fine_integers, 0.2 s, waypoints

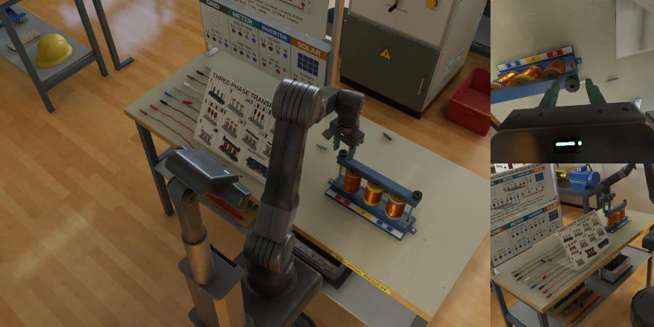R 523 56 194, 0 0 -100, 15 99 0, 52. Base. Camera -449 -440 1437, 45 45 -77, 66 -75 -5
52274,5614,19447,2368,31283,65,5175,0,0,0

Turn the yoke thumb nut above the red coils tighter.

52293,5654,18774,2368,31279,67,5175,-6,18,0
